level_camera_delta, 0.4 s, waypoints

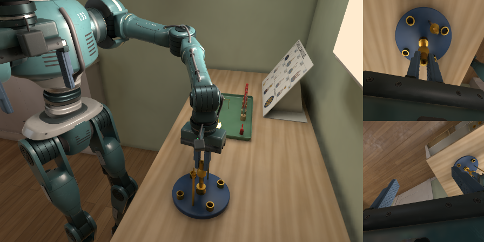R -265 194 415, 0 100 0, 56 0 83, 110. L 52 473 523, 0 100 0, -91 0 41, 15. Base. Camera 598, -1 53 85, 100 1 0

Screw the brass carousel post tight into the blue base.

R500500500 L500500500500597500485 B500500500
